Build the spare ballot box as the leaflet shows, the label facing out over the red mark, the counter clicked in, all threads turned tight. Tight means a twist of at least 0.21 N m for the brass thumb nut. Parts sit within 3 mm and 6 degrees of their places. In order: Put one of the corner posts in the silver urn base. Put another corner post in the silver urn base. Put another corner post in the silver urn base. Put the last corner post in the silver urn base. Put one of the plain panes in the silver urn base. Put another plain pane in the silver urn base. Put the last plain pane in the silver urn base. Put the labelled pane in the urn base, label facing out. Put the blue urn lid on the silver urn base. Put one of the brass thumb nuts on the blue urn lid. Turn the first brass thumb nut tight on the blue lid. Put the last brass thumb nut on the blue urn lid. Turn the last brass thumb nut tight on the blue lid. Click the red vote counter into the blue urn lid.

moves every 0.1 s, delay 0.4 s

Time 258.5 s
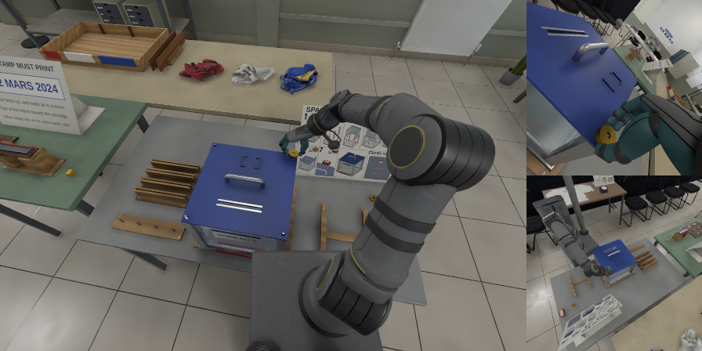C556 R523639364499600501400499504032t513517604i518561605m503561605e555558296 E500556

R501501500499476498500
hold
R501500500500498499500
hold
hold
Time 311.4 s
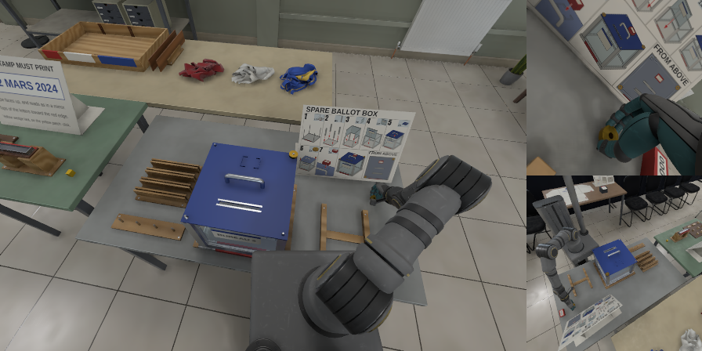C556 R612702357500600500516500599020t513522604i518554605m503555605e585587302 E500556

R500471500e495478490
R500477500
R500487500
R499494500
hold
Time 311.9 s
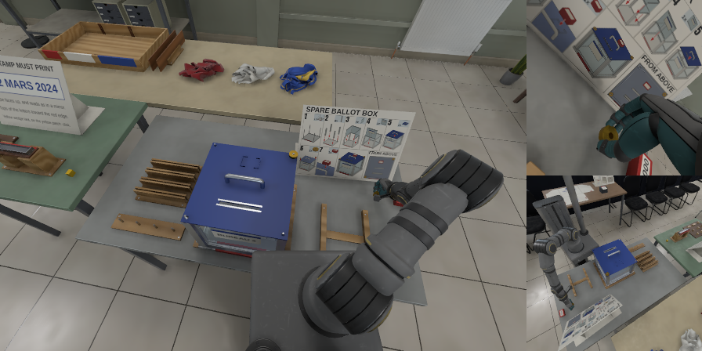C556 R612693357500600500516500599020t513522604i518554605m503555605e583581300 E500556

R500499500
hold
hold
R500488500
R500474500
R500457500
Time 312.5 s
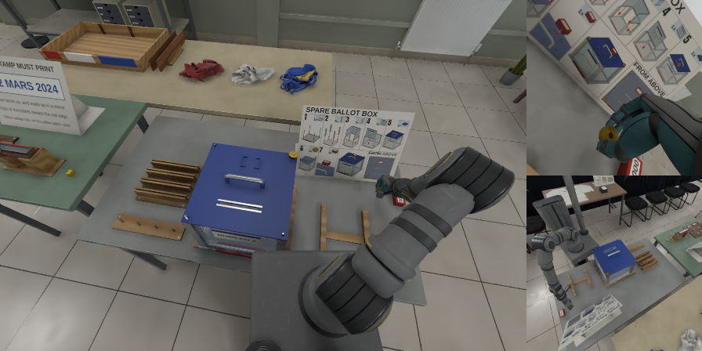C556 R612688357500600500516500599020t513522604i518554605m503555605e582577298 E500556

R500446500
R500439500
R500436500
R499435500
R500434500
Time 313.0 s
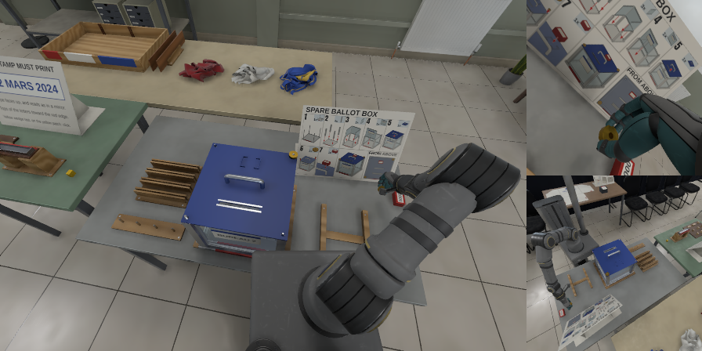C556 R612681357500600500516500599020t513522604i518554605m503555605e579572296 E500556

R500434500
R499435500
R491437498499496500500
R480443495499490500500
R464460490499481500500
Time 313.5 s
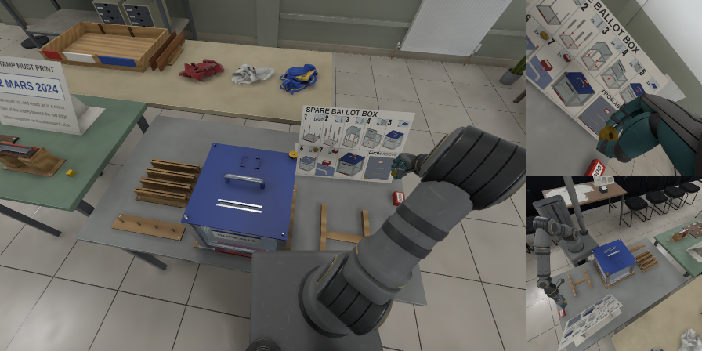C556 R612653357500600501516499599020t513522604i518554605m503555605e565558290 E500556

R450477486500474500500
R441492484500469501500
R437497483500467501500
R436500483500466501500
R436501483499466501500
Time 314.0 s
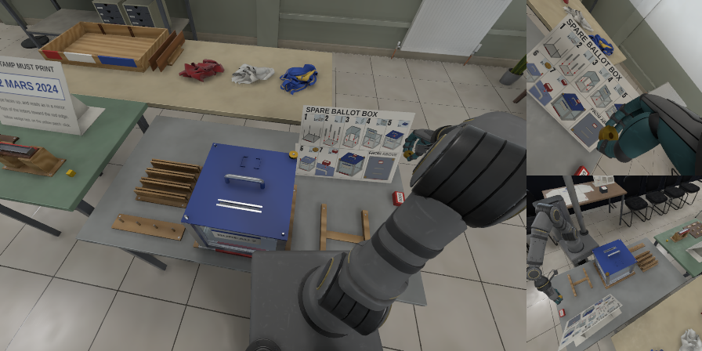C556 R607627355501600500506500600020t513522604i518554605m503555605e554550281 E500556

R436501483499466501500
R436500483499466501500
R436500483500466501500
R436500483500466501500
R436501483500466501500
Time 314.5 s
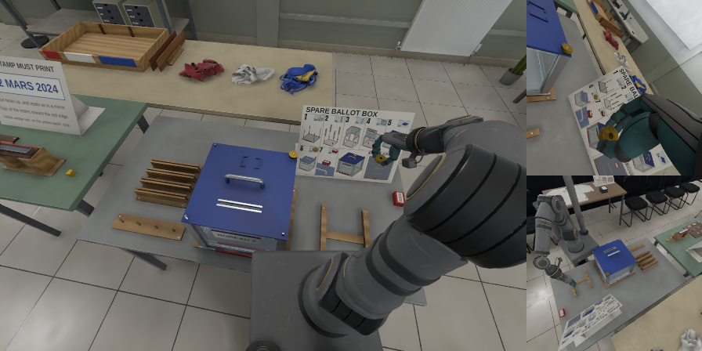C556 R580625347500600500459500591020t513522604i518554605m503555605e547546271 E500556

R436501483500466501500
R436500484500466500500
R436500484500466500500
R436500484500466501500
R436501483500467501500
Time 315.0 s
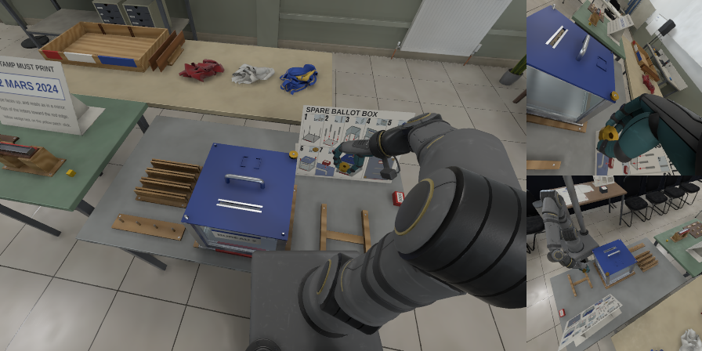C556 R552625339500600500420500560020t513522604i518554605m503555605e541545264 E500556

R436500483500467501500
R436500483500467501500
R437499483499467501500
R437500483499467501500
R437500483499467501500
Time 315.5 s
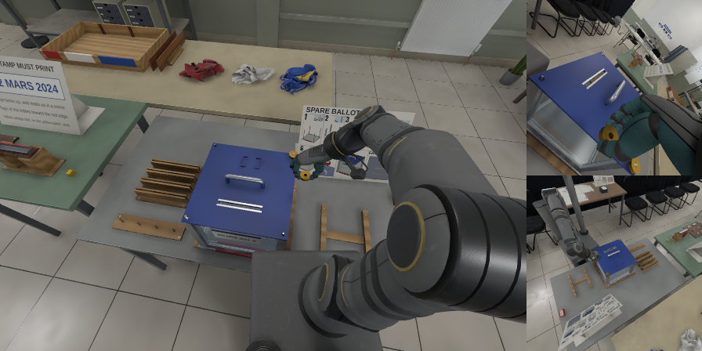C556 R525625331501600500401501514020t513522604i518554605m503555605e538545261 E500556

R437500483500467501500
R437500483500467501500
R437500483500467501500
R437500483500467501500
R437499483500468501500
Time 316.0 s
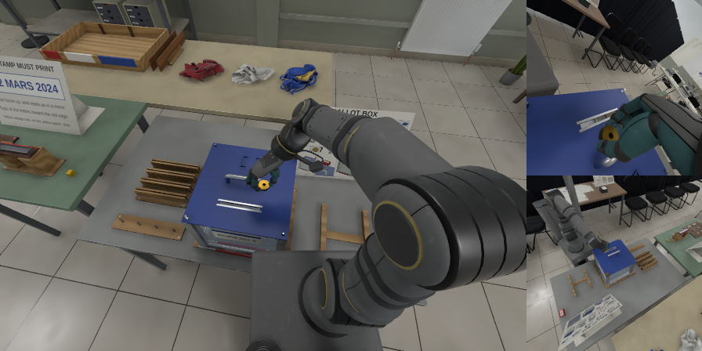C556 R497625323501600500407501464020t513522604i518554605m503555605e537545267 E500556

R437499483500468501500
R439500483500468501500
R448508486500472501500
R459516489500478501500
R476522494500488501500
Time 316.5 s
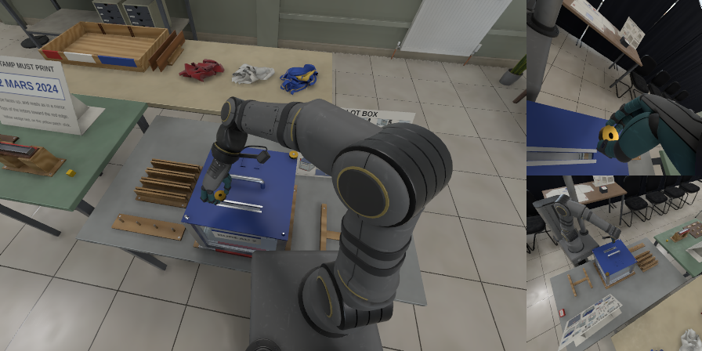C556 R469625315501600500436501423020t513522604i518554605m503555605e531549283 E500556

R490523497
R499516499500499501500
hold
hold
hold
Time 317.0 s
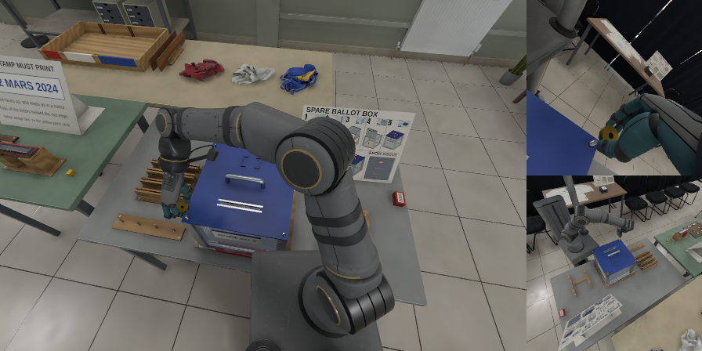C556 R447630309501600500470500405020t513522604i518554605m503555605e517561297 E500556

hold
hold
R502499501
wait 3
R502501500
R502503499
R502505499
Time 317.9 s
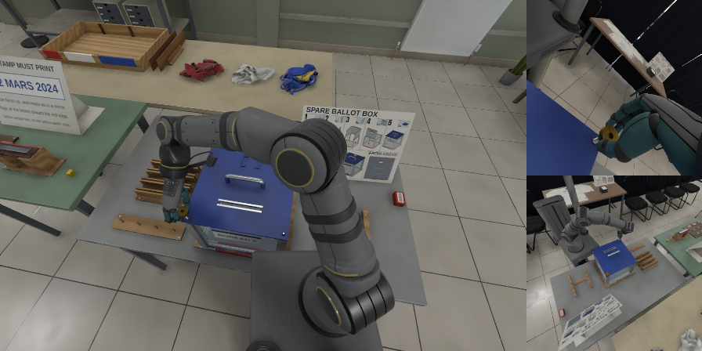C556 R447634309500600500471500404020t513522604i518554605m503555605e516562298 E500556

R502505499
R502505500
R502505500
R501504500
R500503500
R500502500
